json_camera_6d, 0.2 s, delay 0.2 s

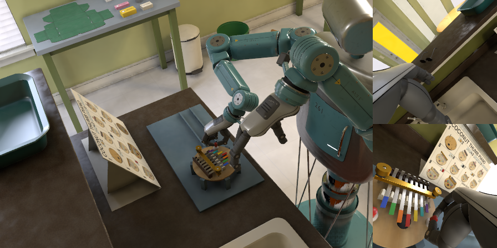R 107 80 1441, 7 73 68, -100 4 6, 1, tips 18 34 106, 18 57 108, 7 44 63. L 150 55 812, 13 72 68, 89 -39 24, 96, tips 15 12 123, 21 -106 124, 4 -106 125. Base. Camera 1137, -13 -72 -68
{"right": {"position": [0.107, 0.080, 1.441], "rotation": [-0.012, 0.686, -0.727, -0.997, 0.045, 0.058], "gripper": 0.001, "thumb": [0.018, 0.034, 0.106], "index": [0.018, 0.057, 0.108], "middle": [0.007, 0.044, 0.063]}, "left": {"position": [0.150, 0.055, 0.812], "rotation": [-0.443, -0.575, 0.688, 0.887, -0.391, 0.245], "gripper": 0.096, "thumb": [0.015, 0.012, 0.123], "index": [0.021, -0.106, 0.124], "middle": [0.004, -0.106, 0.125]}, "base": [0.000, 0.000, 0.000]}

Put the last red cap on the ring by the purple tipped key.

{"right": {"position": [0.106, 0.082, 1.444], "rotation": [-0.011, 0.686, -0.727, -0.997, 0.045, 0.058], "gripper": 0.000, "thumb": [0.018, 0.039, 0.104], "index": [0.019, 0.051, 0.105], "middle": [0.007, 0.044, 0.063]}, "left": {"position": [0.150, 0.055, 0.812], "rotation": [-0.443, -0.575, 0.688, 0.887, -0.390, 0.245], "gripper": 0.096, "thumb": [0.015, 0.012, 0.123], "index": [0.021, -0.106, 0.124], "middle": [0.004, -0.106, 0.125]}, "base": [0.000, 0.000, 0.000]}
